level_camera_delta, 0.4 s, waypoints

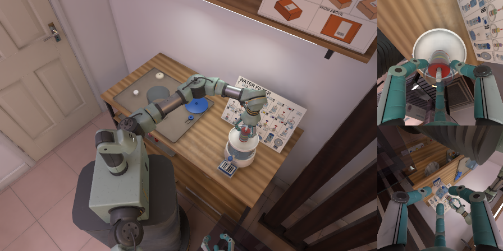R 85 970 179, -8 64 76, -6 -77 64, 40, tips 0 -28 147, 24 14 147, -24 14 147. L 279 1022 711, -1 100 0, 64 1 77, 53, tips 0 33 147, 31 -19 146, -30 -18 146. Base. Camera 1268, -1 81 59, 100 2 0

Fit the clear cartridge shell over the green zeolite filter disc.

R500500500500500500501t500499501i500500500m499500500 L500521500500500500485t500488496i486509495m513508495 B500500500
